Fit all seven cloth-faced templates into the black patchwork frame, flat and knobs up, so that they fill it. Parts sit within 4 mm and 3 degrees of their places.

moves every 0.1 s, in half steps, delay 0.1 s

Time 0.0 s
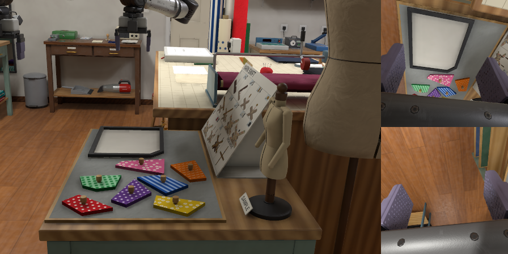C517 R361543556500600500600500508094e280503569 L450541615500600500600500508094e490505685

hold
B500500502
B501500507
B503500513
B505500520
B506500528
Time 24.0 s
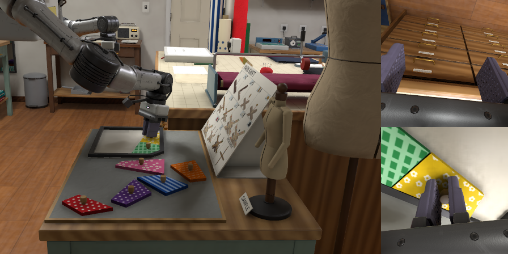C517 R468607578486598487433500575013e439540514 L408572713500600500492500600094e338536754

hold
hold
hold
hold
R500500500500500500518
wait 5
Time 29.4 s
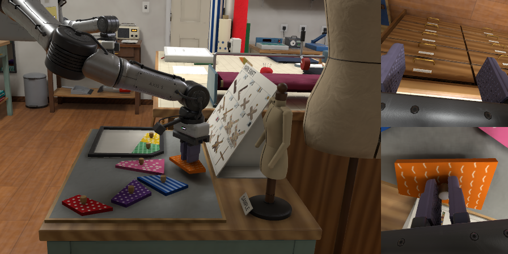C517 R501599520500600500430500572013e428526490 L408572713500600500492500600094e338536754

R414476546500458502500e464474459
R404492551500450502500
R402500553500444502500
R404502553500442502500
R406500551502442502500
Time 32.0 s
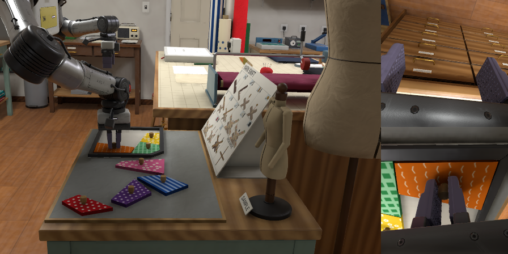C517 R444607550499600500403499474013e414528481 L408572713500600500492500600094e338536754

hold
hold
R500502500500500500518
hold
hold
hold
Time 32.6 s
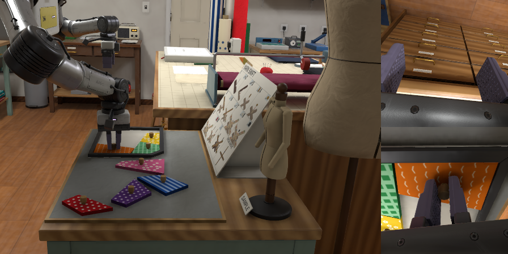C517 R444608549500600500403500474024e414528481 L408572713500600500492500600094e338536754

R500500500
hold
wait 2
R500478498
R501458494
R511450469
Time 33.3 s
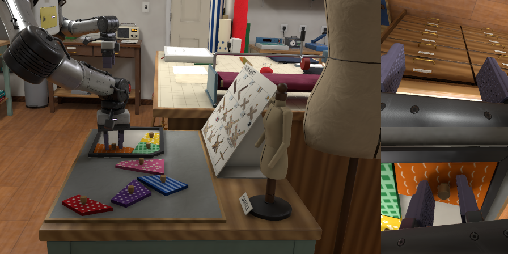C517 R444604549500600500403500474031e413526480 L408572713500600500492500600094e338536754

R521454442
R529466417500498500500
R532484405500496500500
R535496400500496500500
R535500398500496500500
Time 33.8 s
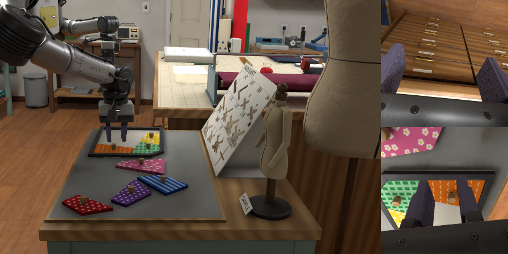C517 R449596533500600500404500473031e405516472 L408572713500600500492500600094e338536754

R535500398500496500500
R535500398500496500500
R535500398500496500500
R535500398500496498500
R533502403500496498500
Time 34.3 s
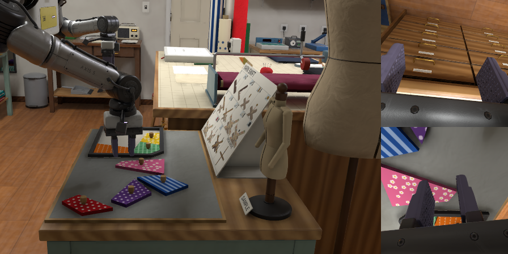C517 R460596502499600501405500469031e397509468 L408572713500600500492500600094e338536754

R532504409498496500500
R527510421
R523516438
R513520461
R506520479500498498500
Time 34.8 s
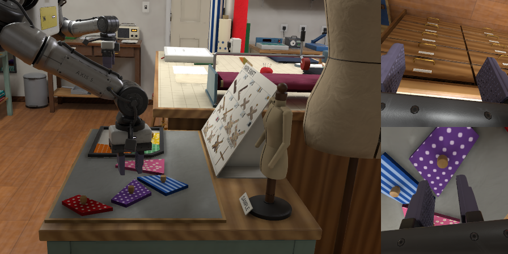C517 R467598482499600500406499467031e398510468 L408572713500600500492500600094e338536754

R503514492
hold
hold
hold
R500512500e510500503
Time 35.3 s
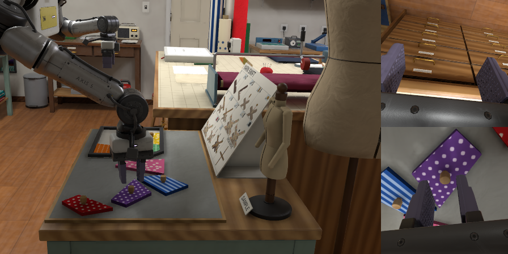C517 R468601479500600500406500466031e399511469 L408572713500600500492500600094e338536754

R500524500
R500528502
R498528502500500502494
R498522500
R500514500
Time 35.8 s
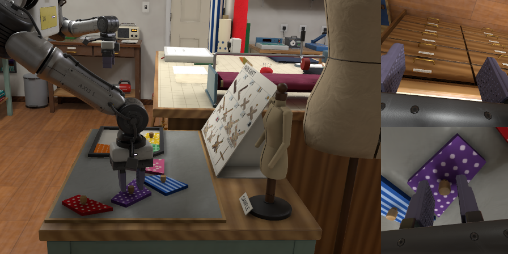C517 R468607479499600500406500466031e402513470 L408572713500600500492500600094e338536754

hold
R500502500
R500500500500500498475
hold
hold
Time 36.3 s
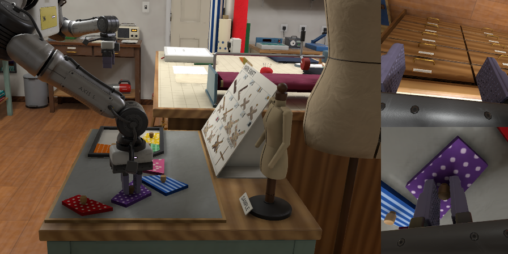C517 R468608479500600500406500466015e402514471 L408572713500600500492500600094e338536754

hold
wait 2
R500480500
R498458504500504500500
R494440523500512500500
R486438545500524502500
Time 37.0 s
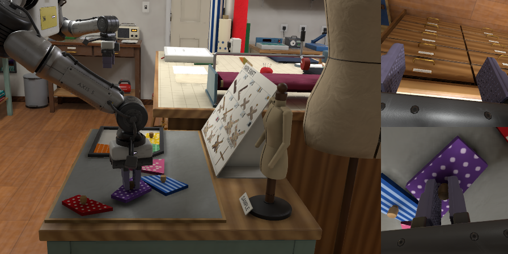C517 R467604480500600500406500467013e400512469 L408572713500600500492500600094e338536754

R476454570500542502500
R470476589500556500500
R466492593500562500500
R470498591502566500500
R471500585502568500500
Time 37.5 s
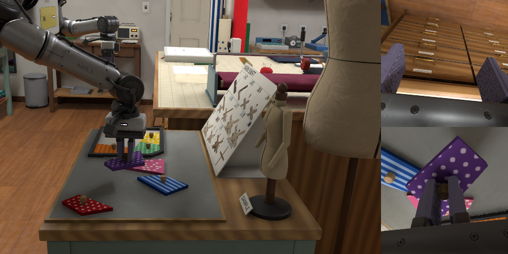C517 R461594499500600499400500507013e397508467 L408572713500600500492500600094e338536754

R473500581500568502500
R473500577500568502500
R475500577500568500500e521516510
R475502575500568500500e523518512
R477500574502568500500e526522516
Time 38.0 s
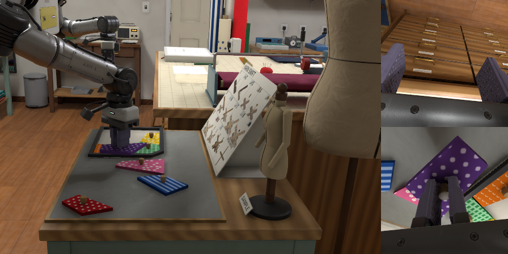C517 R454594521500600500424500565013e401512470 L408572713500600500492500600094e338536754

R475500575502568500500
R473500577500566500500
R473500579500568502500
R473500581500568502500
R471500583500568500500
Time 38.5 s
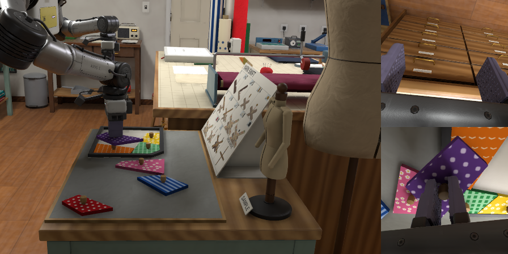C517 R447594542500600500477500597013e408520475 L408572713500600500492500600094e338536754

R470502587500566500500
R470508591500562500500
R472516589500556500500e535562557
R476528568502542500500
R484538546502526500500
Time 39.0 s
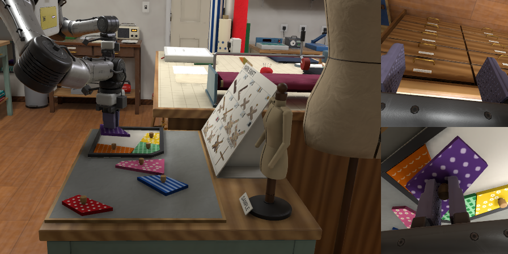C517 R438596567500600500538500592013e418539490 L408572713500600500492500600094e338536754

R492538521500512500500
R497530506
R500516500
hold
hold
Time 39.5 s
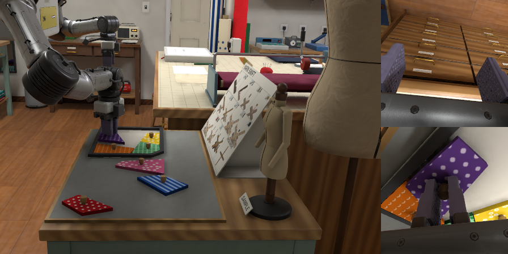C517 R436604571500600500546500589013e418543493 L408572713500600500492500600094e338536754

R502502500
R502504500
R500508498500502500500
R500510498
R500510500
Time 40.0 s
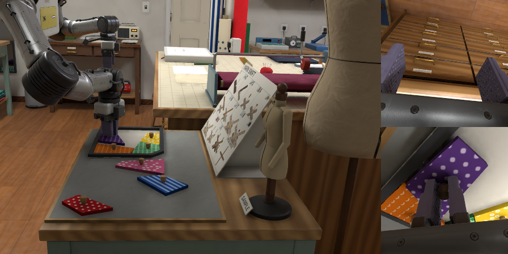C517 R437605571500600500547500588013e417544493 L408572713500600500492500600094e338536754

R500508500
R498508498
R496506496
R498506496
hold
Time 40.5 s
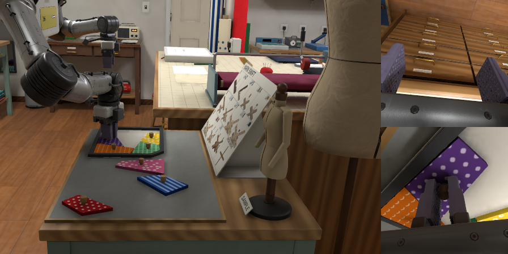C517 R436607571500600500546500589013e417544493 L408572713500600500492500600094e338536754

hold
hold
R500502500500500500518
hold
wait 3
R500500500
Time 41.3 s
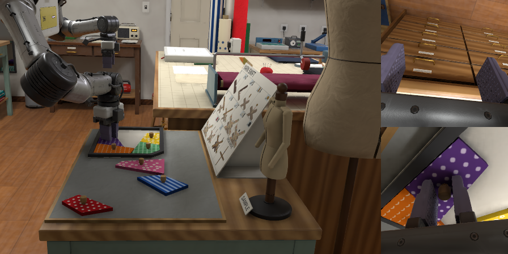C517 R436608571500600500547500589027e417545493 L408572713500600500492500600094e338536754

hold
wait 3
R500480500
R504462496500498500500
R516454476500492500500
R530456457500484500500
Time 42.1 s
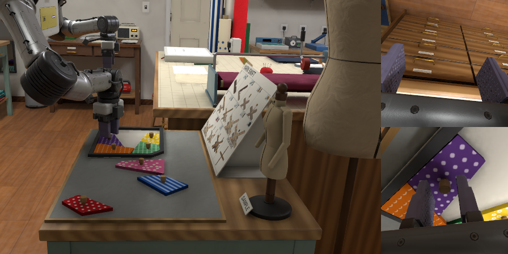C517 R437602570500600500545500589031e417541491 L408572713500600500492500600094e338536754

R544468436500474500500
R554484425500466500500e490440459
R557494419500462500500
R559498418500458500500
R557500419500456500500
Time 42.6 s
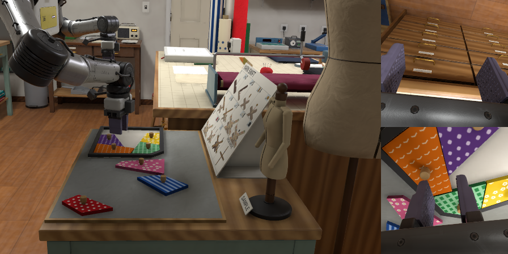C517 R448596553500600500522500598031e415529482 L408572713500600500492500600094e338536754

R557500421500456500500
R555502423500458500500
R550504429498464498500
R541508440498474498500
R534514453500482500500
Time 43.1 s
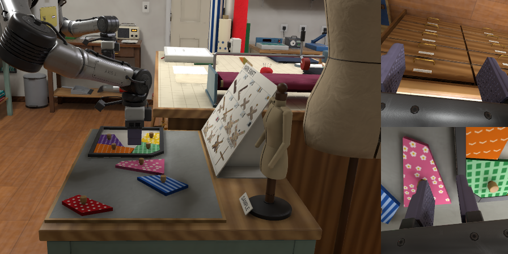C517 R463597532500600500484500599031e411521477 L408572713500600500492500600094e338536754

R523518470500488500500
R513518485
R503512494500498500500
R500506498
hold
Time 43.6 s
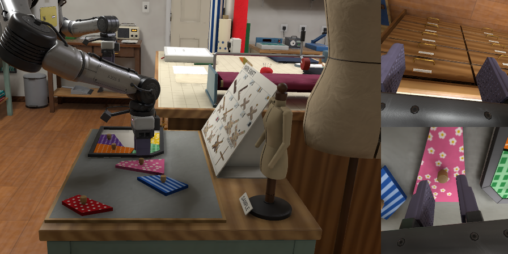C517 R469601525500600500474499597031e411521477 L408572713500600500492500600094e338536754

hold
R500510498
R500522498
R498530498
R500528500500500498494
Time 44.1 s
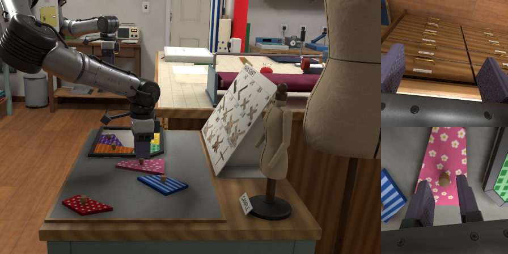C517 R469603524500600500474500597031e412522477 L408572713500600500492500600094e338536754

R500522500
R500514500
R500506498
hold
R500500500500500500475
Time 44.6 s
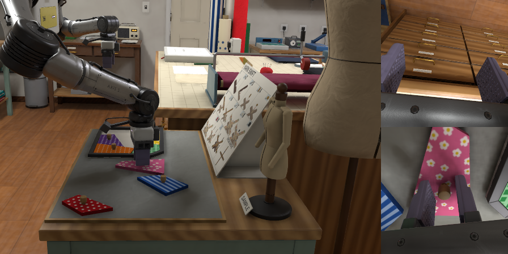C517 R469608524500600500474500597025e412525478 L408572713500600500492500600094e338536754

hold
hold
hold
hold
hold
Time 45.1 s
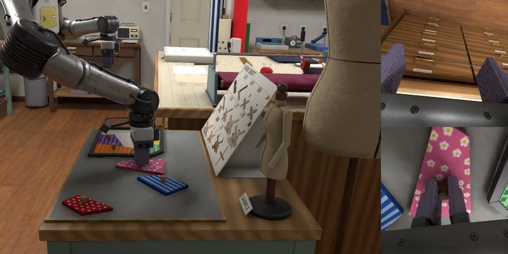C517 R469608524500600500474500597013e412525478 L408572713500600500492500600094e338536754

R500480500
R498458504500496500500
R494442521500484500500e501472490
R488440541500468500500
R483454558500450502500
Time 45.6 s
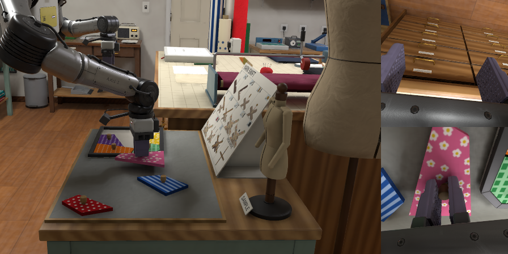C517 R468601526501600500469500595013e411521477 L408572712500600500492500600094e338536754

R478476564500438502500
R480490564500434500500
R481496560500434500500
R483498556500434500500
R483500554500434500500
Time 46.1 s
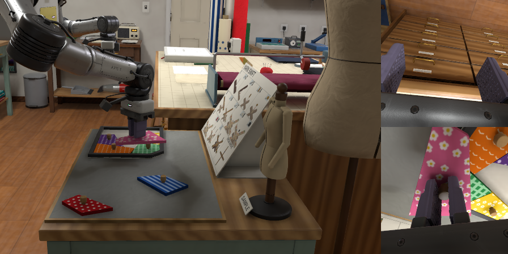C517 R463594542500600500424500564013e417522480 L408572713500600500492500600094e338536754

R483500554500434500500e530506523
R481500556500434500500e532504525
R481500556500434500500
R481504558500434500500
R481508560500438500500
